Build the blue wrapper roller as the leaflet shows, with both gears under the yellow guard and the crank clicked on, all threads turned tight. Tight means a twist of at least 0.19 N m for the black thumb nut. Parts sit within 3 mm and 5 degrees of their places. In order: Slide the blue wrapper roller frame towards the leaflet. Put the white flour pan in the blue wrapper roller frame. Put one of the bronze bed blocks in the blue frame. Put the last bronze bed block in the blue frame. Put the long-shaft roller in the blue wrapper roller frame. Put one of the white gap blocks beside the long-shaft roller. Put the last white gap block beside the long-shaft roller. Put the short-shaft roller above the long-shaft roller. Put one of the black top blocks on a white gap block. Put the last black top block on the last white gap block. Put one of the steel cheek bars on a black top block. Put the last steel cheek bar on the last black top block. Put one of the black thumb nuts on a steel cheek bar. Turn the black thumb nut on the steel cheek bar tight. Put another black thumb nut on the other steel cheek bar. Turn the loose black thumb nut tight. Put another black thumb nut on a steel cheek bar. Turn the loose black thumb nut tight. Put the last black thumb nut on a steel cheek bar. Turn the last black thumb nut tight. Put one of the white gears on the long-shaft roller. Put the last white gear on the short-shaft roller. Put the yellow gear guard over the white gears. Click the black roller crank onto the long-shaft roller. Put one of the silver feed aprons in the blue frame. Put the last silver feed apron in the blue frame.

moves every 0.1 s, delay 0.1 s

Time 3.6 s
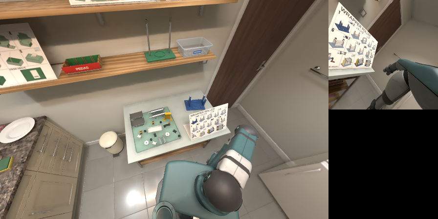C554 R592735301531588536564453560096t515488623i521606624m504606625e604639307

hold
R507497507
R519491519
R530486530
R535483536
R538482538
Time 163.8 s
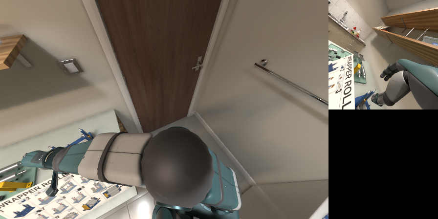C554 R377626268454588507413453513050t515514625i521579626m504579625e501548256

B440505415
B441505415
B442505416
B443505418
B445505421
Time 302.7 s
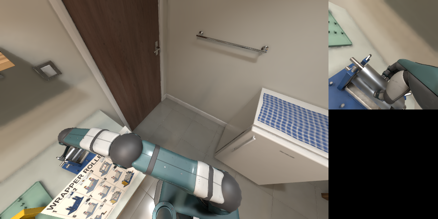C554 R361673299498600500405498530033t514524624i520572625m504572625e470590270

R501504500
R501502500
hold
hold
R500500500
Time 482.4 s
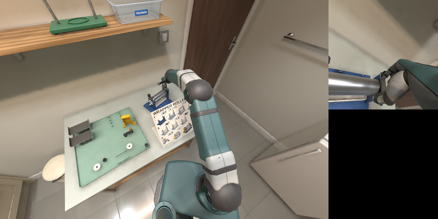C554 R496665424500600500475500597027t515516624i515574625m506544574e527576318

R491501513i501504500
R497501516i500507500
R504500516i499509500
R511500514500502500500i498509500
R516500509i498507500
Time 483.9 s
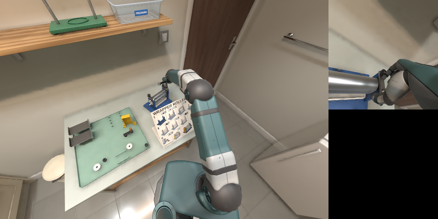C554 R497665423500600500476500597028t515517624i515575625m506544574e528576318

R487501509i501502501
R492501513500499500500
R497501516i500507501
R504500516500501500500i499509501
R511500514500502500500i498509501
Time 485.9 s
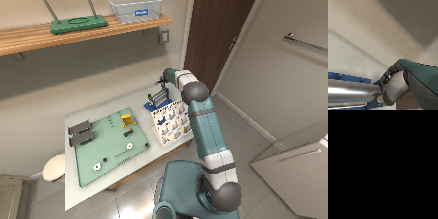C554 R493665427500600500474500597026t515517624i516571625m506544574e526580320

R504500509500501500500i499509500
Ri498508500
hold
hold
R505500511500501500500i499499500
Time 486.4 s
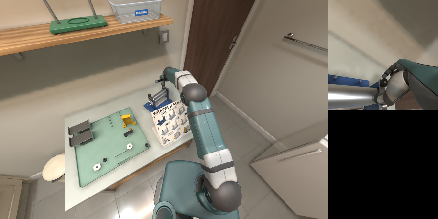C554 R493665430500600500474500597031t515517624i515582625m506544574e526584322

R507500519i499497500
R504501514502497497500i500496500
R500501504504491494500i501496500
R498499498506488492500
R498500498507486491500
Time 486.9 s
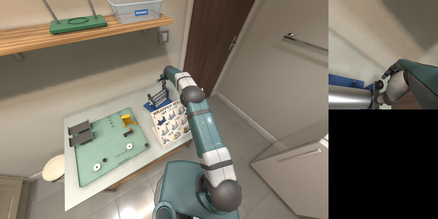C554 R495665435505600504467498595029t515517624i515578625m506544574e526589324

R498501499507486490500
R498500499507486490500
R499500498507486490500
R499501498507486489500
R499501498507486489500
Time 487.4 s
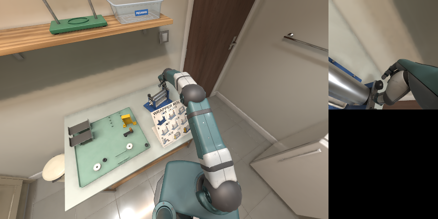C554 R495666434520596520444495583029t515517624i515577625m506544574e525586322

R499501498507486489500
R499501498507487489500
R499501498507487490500
R499501498506489491500
R499501498505491492500
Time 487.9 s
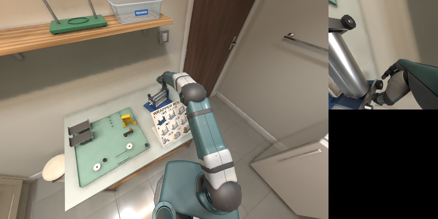C554 R494666434531587538425498566029t515517624i515577625m506544574e525582321

R500501499503495495500
hold
hold
R500500500500500500500
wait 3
Rt500511500i500488500
hold
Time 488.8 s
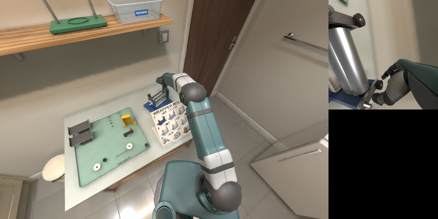C554 R494666434533584543421500561028t515517624i515577625m506544574e524582320

Rt500511500i500488500
hold
Ri500500499
Rt500504500i500501500
Rt500506498i501490498
Rt502521492i504474491m500500497
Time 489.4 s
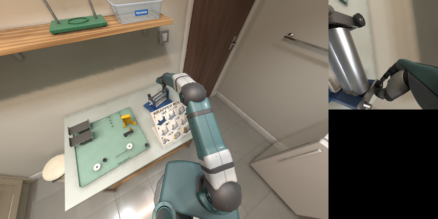C554 R494666434533584543421500561011t515529625i515567626m506544574e524582320

Rt504534483i507461481
Rt504536482i507461479m500500497
R501499499498502502500t504535484i506463481m500500497
R500499500494506505500t504533485i507464482m500500497
R501498502489514511500t503531486i506465483m500500497
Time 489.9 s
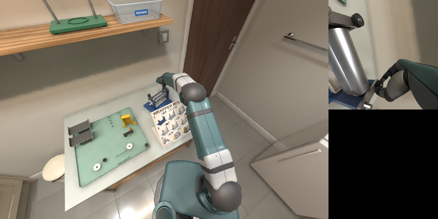C554 R494666434533585541422500563007t516532623i516564625m506544570e524582320

R502498504484524518500t503529488i505468486m500500497
R503498505482533524500t503526490i505471488m500500497
R505498504483540528500t503523491i504473489m500500497
R505499503488538526500t503521492i503476490m500500497
R504499501493530521500t503519493i501477491m500500497
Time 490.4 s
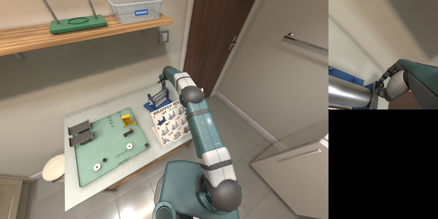C554 R495666435507600503465499594007t514531624i518564626m506544566e526590324

R503499500497519513500i500478491m500501498
R503499500499509506500t505522492i502475490
R503499500t504521493i504476491m500501499
hold
hold
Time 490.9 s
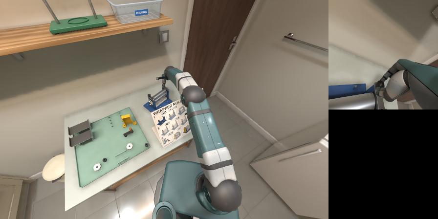C554 R495666435491600499488500599008t517531624i515563625m506545563e527589324

Rt500511497i502487496
Rt499500500i500499500
Rt500498500i500502500
R501499499500499499500t500496500i500504500
Rt499494500i500505500m500499503
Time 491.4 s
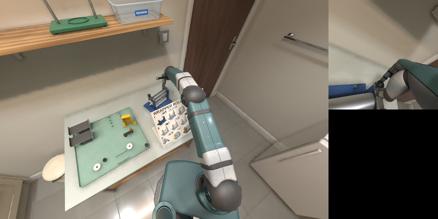C554 R495666435491600499488500599011t517529624i515566626m506545562e527589325

R500500500500498498500i500505499
R498500500501493495500i500503500m500498507
R497500500503485490500i500501500m500499508
R496500499506474482500m500499507
R495500497510464475500i500499500m500500502
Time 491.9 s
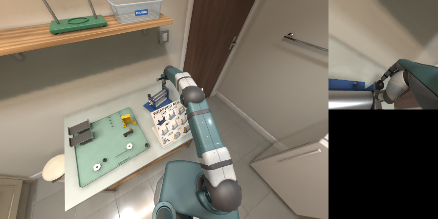C554 R495666435502600501473499596018t516524624i515571625m506543571e526590325

R495501495515461473500m500500502
R496501495519464475500
R499501495517473480500
R500501496513483487500m500501501
R500501498507492494500m500501501
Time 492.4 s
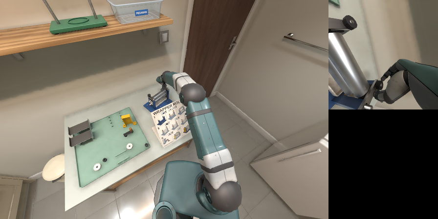C554 R494666434532587538424500565018t516523624i515571625m506543573e524583321

hold
hold
Rt499504500i500495500
R500500500500500500500
Ri500495500
Rt500503500i500494500
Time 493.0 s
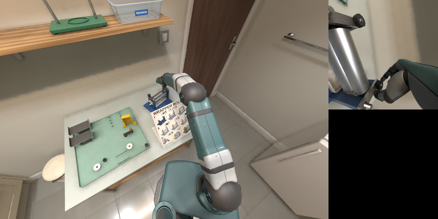C554 R494666434533584543421500561014t515526624i515567626m506544574e524581320

Rt500503501i500499500
Rt500503500
Rt500504500
R501500500t501510497i502486496m500500499
Rt502520493i504474491m500500497
R500500500t503528488i506467486
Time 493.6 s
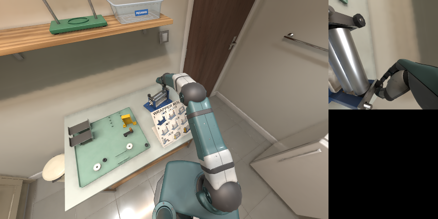C554 R494666434533584543421500561009t515531624i515566626m506544574e524581320

R500500500499501500500i506469487m500500497
R501499501496504503500t503527489m500500497
R501499502492510507500t503526490i505472488m500500497
R502499504486519515500t503523491i505473489m500500497
R503498505482529521500t502521492i504477491m500500497
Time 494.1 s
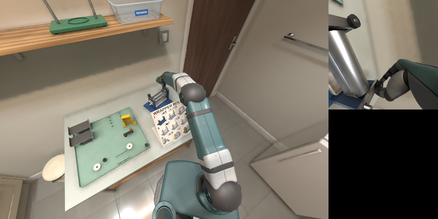C554 R494666434531588536425500566007t515531624i515563625m507544569e524583321

R504499505483537526500t503519493i503479492m500500497
R505499504486540528500t502517494i503481493m500500497
R505500502491534524500t502516495i503482494m500500497
R504500501495525517500t503517495
R503500500498513509500t503519494i503480493m500501498
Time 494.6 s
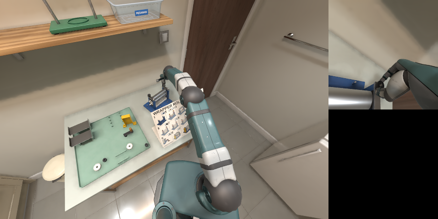C554 R494666435500600501476499597008t514530624i516563625m507544565e526590325

R502500500499505503500
hold
hold
Rt503515495i502484495
Rt501505499i501495499
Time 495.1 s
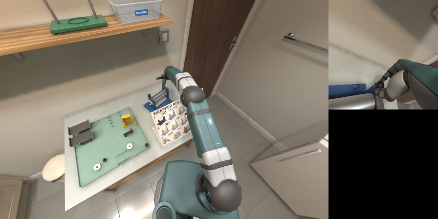C554 R495666435491600499488500599008t514530624i516563625m507545563e527590325

Rt500499500i500501500
Rt500497500i500503500
R501500500500499500500t500495500i500505500
R500500500500498499500t501494500i500506500m500499505
R498500500501493495500m500499506
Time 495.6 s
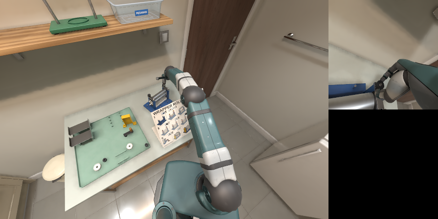C554 R495666435492600499487500599015t514526624i516567626m507545563e527590325

R497499499503485490500t501498500i500502500m500500506
R496500498506473482500m500500506
R496500497510464475500m499499505
R496501496515461473500
R496501495519464475500m500500502
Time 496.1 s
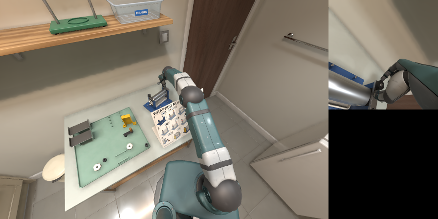C554 R494666435519597513447499585019t515523624i516571626m506543573e525590324

R498501495517473481500
R499501496513483487500
R500501498507492494500
hold
hold
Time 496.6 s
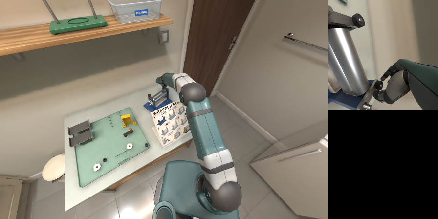C554 R494666434533584543421500561019t515523624i516571626m507544574e524582320

hold
Rt500504500i500494499
hold
Rt500504500i500495500
Rt500503500i500497500
Rt500503500i500502500
Rt500503500
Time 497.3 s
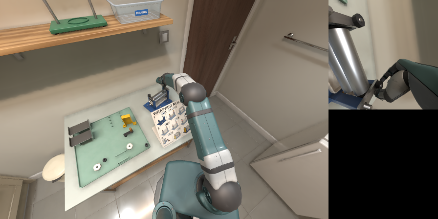C554 R494666434533584543421500561011t515528624i516566625m507544574e524582320

Rt500504500
Rt500507498i500492498
Rt502523492i503475492m500500498
Rt504536483i506464483m500500497
R500500501498502501500t503529487i505471487m500500497
R501500501494506505500t505532485i506469486m500500497
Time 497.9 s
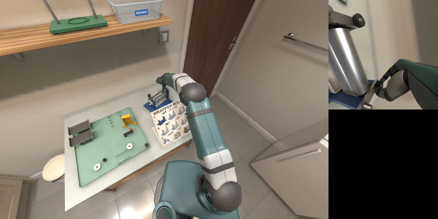C554 R494666434533584543421500562007t515531624i516563624m507544572e524582320

R501499503489514511500t505534484i505468485m500500497
R502499504484524518500m500500497
R503499505482533524500t505535483i506467483m500500497
R505499505483540528500t506534484i505468484m500500497
R505499504487538526500t507532486i504470486m500500497
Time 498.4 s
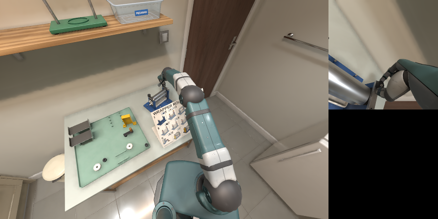C554 R494666435516598510451499587007t513531624i516563624m507544567e525588323

R505500502493530521500t507530487i504472488m500500497
R504500501497519513500t508528488i504474489
R503500501499509506500t509527489i502475489m500501498
R503500501t509526490i504475490
Rt507525490i503477491
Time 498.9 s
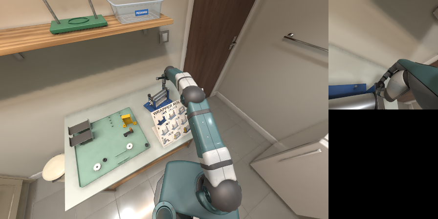C554 R495666435491600499488500599007t514531624i520563625m507545563e527590325

Rt506529488i497473488
R499500500t503515495i499486495
R502500500t500501500i508499500
Rt500498500i507501500
R500500500500499499500t499496500i504503500
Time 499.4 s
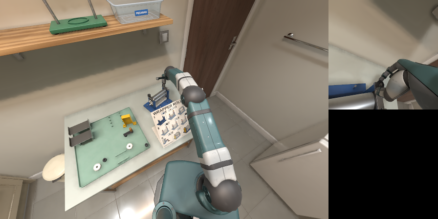C554 R495666435491600499488500599009t516530624i521564625m507545563e527590325

R499500500i502503500
Rt500497500m500500501
R499500500501496497500t500496500i496502500m500499505
R498500500501490493500i494502500m500498507
R497500499504480486500i495502500m500498508
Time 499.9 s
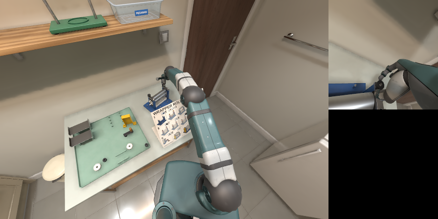C554 R495666435495600499483500599015t515525624i522568625m507544566e527590325

R496500498508468478500i496502500m499500506
R496500496513462474500i496502500
R496501495518462473500i497501500m500501502
R497502495518468477500
R499501496515478483500m500500501
